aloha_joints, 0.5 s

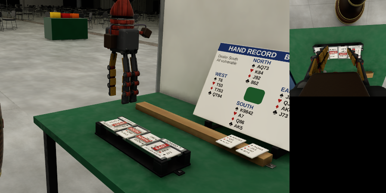R joints 31 12 35 100 0 33 151, 460 -255 1054, -1 0 -100, 3 100 0, 70. Torso joints 388. Base. Camera -21 -907 1290, 63 72 -29, 76 -65 4
[0.538, 0.215, 0.608, 1.752, 0.001, 0.569, 2.629, 0.53, 0.388, 0.000, 0.000, 0.000]

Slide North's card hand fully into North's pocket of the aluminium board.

done
